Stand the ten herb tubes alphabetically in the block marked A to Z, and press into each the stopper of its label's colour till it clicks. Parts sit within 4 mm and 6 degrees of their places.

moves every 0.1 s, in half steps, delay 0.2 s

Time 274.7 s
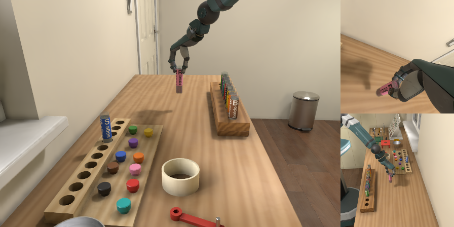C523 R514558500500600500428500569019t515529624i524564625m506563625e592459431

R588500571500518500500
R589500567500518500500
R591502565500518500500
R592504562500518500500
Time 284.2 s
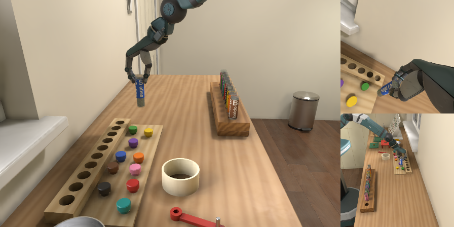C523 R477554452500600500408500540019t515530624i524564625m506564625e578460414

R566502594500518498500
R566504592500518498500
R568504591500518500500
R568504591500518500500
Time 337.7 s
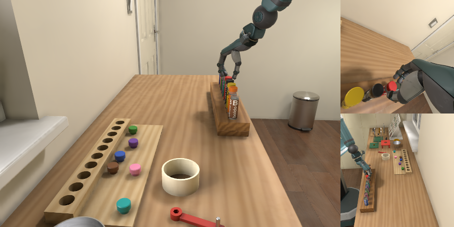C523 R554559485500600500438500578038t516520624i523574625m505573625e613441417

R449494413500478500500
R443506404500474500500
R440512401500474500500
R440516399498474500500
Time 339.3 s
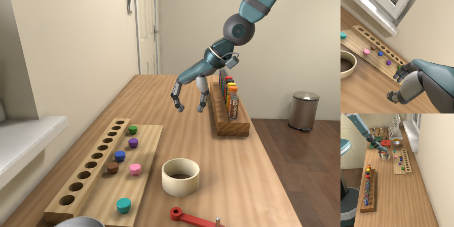C523 R511568409501600500402501519037t515521624i523573625m506573626e591446396

R443526397498480500500
R443528397498480500500
R443526397500480502500
R445526398500480502500
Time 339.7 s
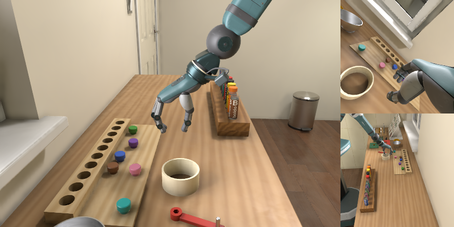C523 R499573389501600500400501503037t515521624i523573625m506573626e581452389

R444526400500482502500
R444526400500484502500
R446526402500484502500
R451524412500486502500
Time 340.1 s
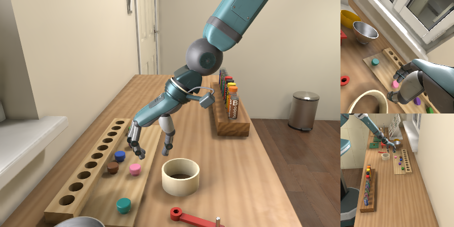C523 R487579368501600500401501489037t515521624i523573625m506573626e572461380

R460520426500490502500
R473516450498494501500
R483514469500496502500
R492508484
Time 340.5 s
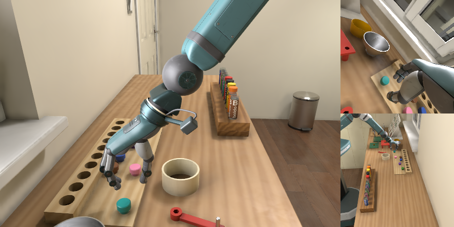C523 R478583352500600500402500480037t515521624i523573625m506573626e567470374

R498502493
R502500499500500500500
hold
R500502500
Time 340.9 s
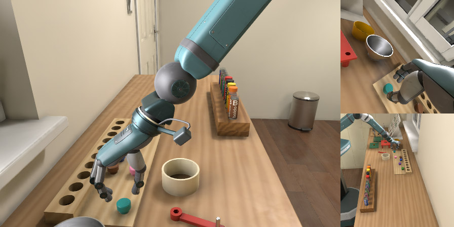C523 R476585349500600500402500478037t515521624i523573625m506573626e566472373

R500514500
R500524500
R500530500
R500526502t500505500i500496500m500494500
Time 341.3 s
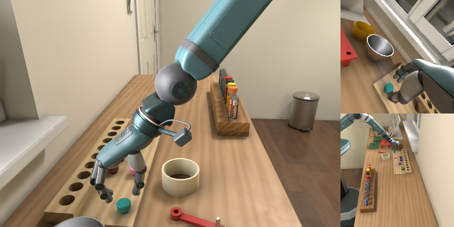C523 R476587349500600500402500478037t515521624i523573625m506573626e565473372

R500518502
R500510500t500505500i500496500m500494500
Rt500504500i500496500m500494500
Rt500504500i500496500m500494500
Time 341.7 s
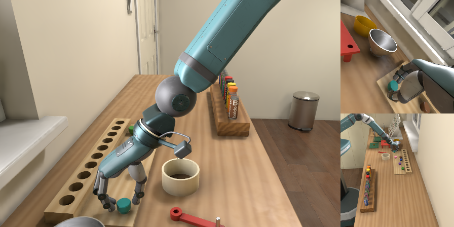C523 R476592349500600500402500478027t515525624i523569625m506567626e564476372

Rt500499500i500496500m500499499
Ri500496500
Ri500496500
R500494500t501506499i500500499m500497500
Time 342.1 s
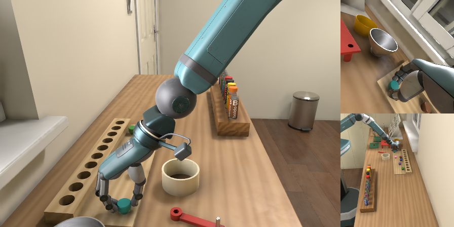C523 R476592349500600500402500478025t515525625i523565625m506565626e563476372

R500486500t501513497i500498499m500494498
R500468500t502517496i499496499m500492498
R503452505t501512497m500494498
R511444523500504500500
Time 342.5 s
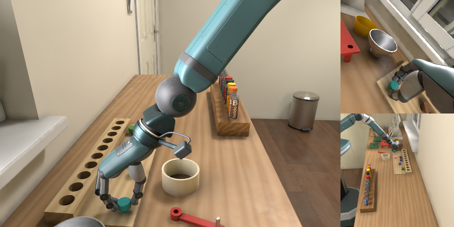C523 R476590349500600500402500478022t515527624i524565625m506564625e565474372

R520446546500508500500m500493497
R528454573500512500500
R535462593500516498500t500512497i499494498
R537468602500518498500t500511497
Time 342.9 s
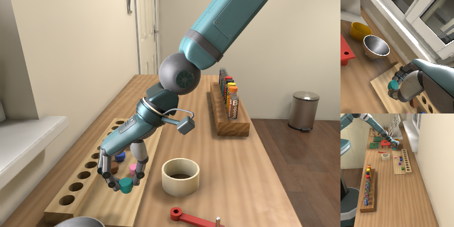C523 R480578358499600500401499484022t515528624i523565625m506564625e571464377

R538474604500518500500t501513497m500492497
R538476606500518500500t501515496i499494498
R540476606500520498500t501516496
R539478608500520498500m499492497
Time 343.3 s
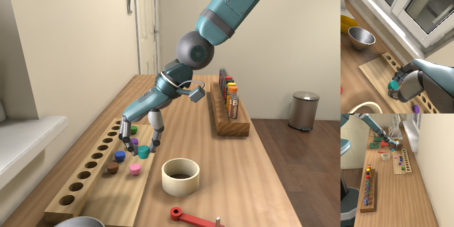C523 R487572376499600500400499495022t515527624i523564625m506564625e578455386

R541480609500520498500
R541480609500522498500
R544480607500522500500
R544480607502522500500
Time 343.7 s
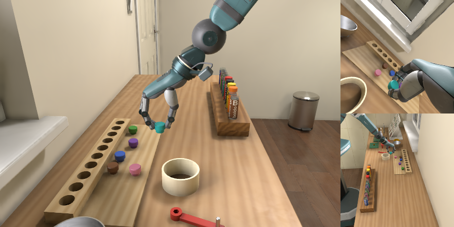C523 R496567401500600499401500513021t515528624i523565625m506564625e585450394

R546480608502522499500
R546480608500522498500
R548482606500524498500
R550482607500524500500
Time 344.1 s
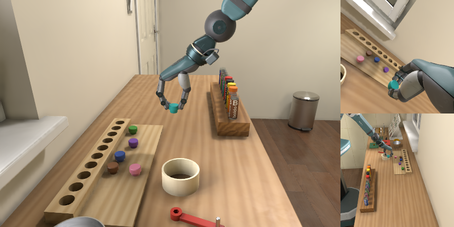C523 R504563420500600500404500526021t515528624i523565625m506564625e592446401

R552484607502524500500
R553484605502524500500
R554484606500524498500
R555484602500524498500
